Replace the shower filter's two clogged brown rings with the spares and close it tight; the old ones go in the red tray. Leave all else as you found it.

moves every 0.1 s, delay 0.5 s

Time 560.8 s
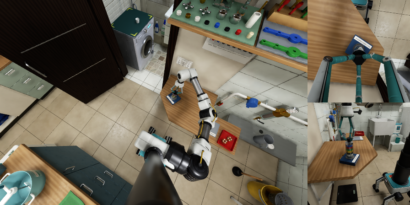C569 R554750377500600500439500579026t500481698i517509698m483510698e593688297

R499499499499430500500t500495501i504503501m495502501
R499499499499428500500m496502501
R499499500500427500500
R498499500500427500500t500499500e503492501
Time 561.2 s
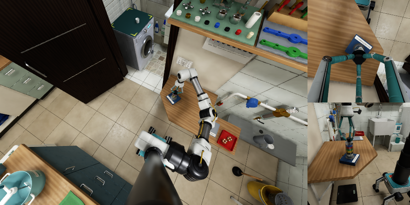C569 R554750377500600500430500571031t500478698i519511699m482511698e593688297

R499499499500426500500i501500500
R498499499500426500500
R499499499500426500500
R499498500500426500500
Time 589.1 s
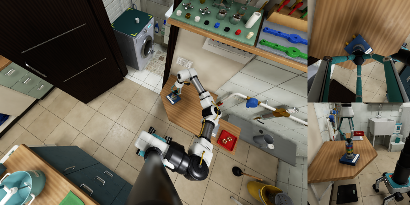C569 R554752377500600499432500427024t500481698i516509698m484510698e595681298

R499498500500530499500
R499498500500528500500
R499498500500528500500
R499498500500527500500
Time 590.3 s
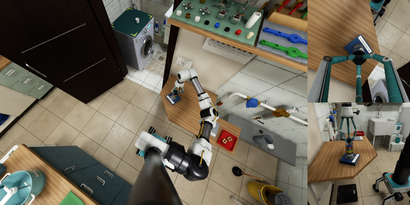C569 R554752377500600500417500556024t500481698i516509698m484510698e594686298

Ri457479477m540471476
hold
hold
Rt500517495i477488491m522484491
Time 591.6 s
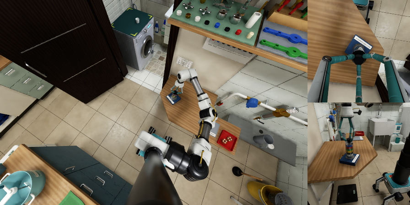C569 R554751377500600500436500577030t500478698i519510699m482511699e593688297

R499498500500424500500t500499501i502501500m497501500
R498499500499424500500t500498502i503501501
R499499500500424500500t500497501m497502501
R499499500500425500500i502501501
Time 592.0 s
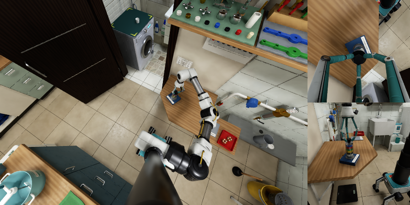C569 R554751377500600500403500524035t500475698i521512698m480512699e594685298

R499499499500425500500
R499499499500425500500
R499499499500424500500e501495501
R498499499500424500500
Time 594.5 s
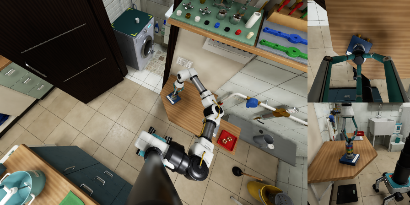C569 R554751377500600500545500411027t500480699i519509699m484511699e596677299

R500498499500529500500i436469456
R499498498500529500500
R499498498500529500500i436470456m555460458
R499498498500529500500e498507499
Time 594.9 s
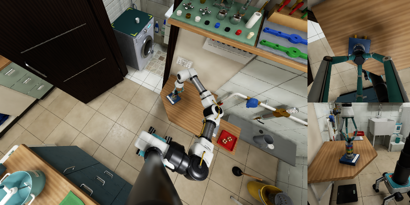C569 R554752377500600500515500401024t500483697i518508698m487512698e597677298

R499498498500529500500
R499498498500529500500i435472456m554459458
R499498498500528500500
R500498498500523500500
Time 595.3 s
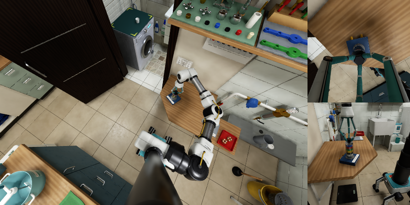C569 R554752377500600500484500401024t500483697i518508698m487512698e596678298

R499498498500518499500i433474456m552457458
R499498498500513499500
R499498497500511500500i432476455m551455458
R500498497500510500500
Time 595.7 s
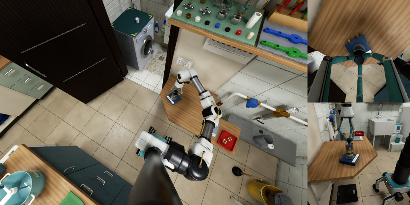C569 R554752377500600500455500411024t500482697i519507698m488512698e596680298

R500498497500510500500
R499498498500511500500t501548475i431477455m550454458
R499498498500511500500
R499498498500511500500
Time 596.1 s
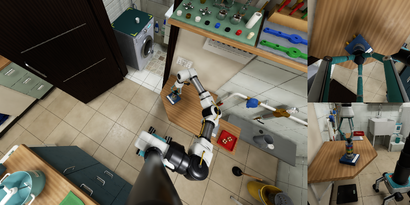C569 R554752377500600500439500421024t500482697i520506698m488513697e596681298

R499498498500510500500t501547475i431478455m550453458
R499498498500510500500
R499498498500511500500
R499499499500500500500t501547475i430479455m550452457
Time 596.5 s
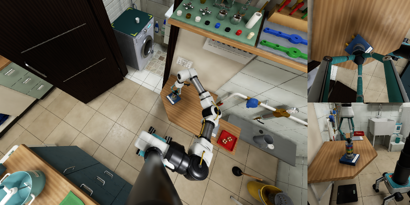C569 R554752377500600500431500427024t500482697i519507698m488512698e596681297

hold
hold
Rt501547476i430479455m550451457
hold
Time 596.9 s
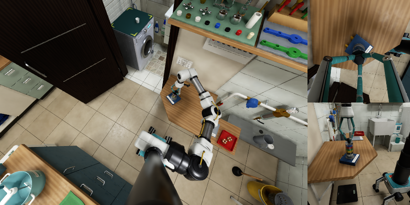C569 R554752377500600500424500435024t500482697i519507698m488512698e596681298

Rt501543479i435475458m551457460
Rt500520493i469488488m525480488
R498498499501500499500t500499500i500500501m500500501
Ri500501500m499500500
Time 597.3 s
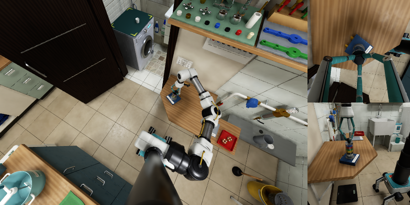C569 R554752377500600500425500433024t500483697i518508698m487511698e595681298

Rt500499500i500502500m498500500
R499492499500501500500t500499499i500502499m498500499
R498481499t500500499m500499500
R498466494t500493500i505504500m492503500
R497453487t500484502i510507501m487505501
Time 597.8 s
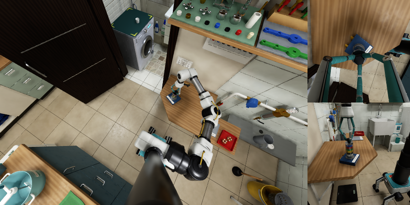C569 R554752377500600500426500433026t500481697i520507699m486512698e595681298

R497447474t500480502i514510501m482508501
R496446463t500481502i515510501m483508501
R495455453t500485501i514509500m485508500e530479482
R495465449m490505500e531478480
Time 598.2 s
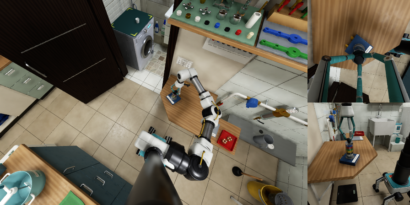C569 R554750377500600500426500433031t500479697i521510698m483513698e596680298

R496482455e528478481
R496498467i502501500e520487485
R497506480
R497507490
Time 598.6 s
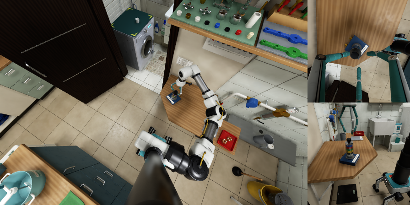C569 R553735371500600500425500434069t500457699i535520700m466521700e601675296

hold
hold
hold
hold
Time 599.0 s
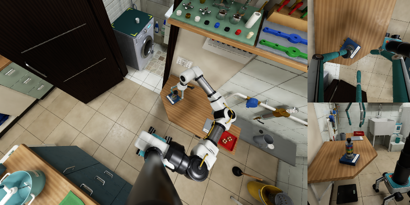C569 R552727358500600501425501433089t500448700i544525699m456526700e610668291

hold
hold
hold
R499499500
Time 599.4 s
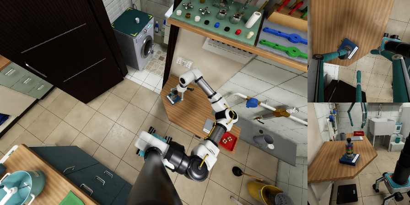C569 R552729355500600500425500434090t500448700i544525700m456526700e611668290

hold
hold
hold
hold
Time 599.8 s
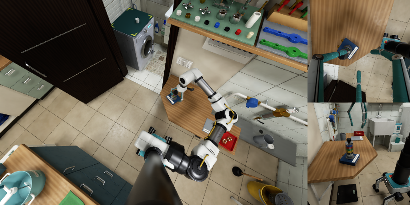C569 R552729355500600500425500434090t500448700i544525700m456526700e610668290

hold
hold
hold
hold
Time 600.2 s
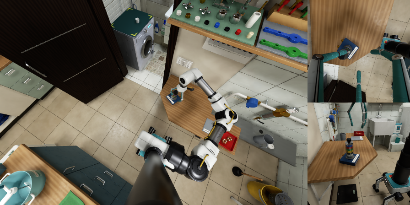C569 R552729355500600500425500434090t500448700i544525700m456526700e610668290

done
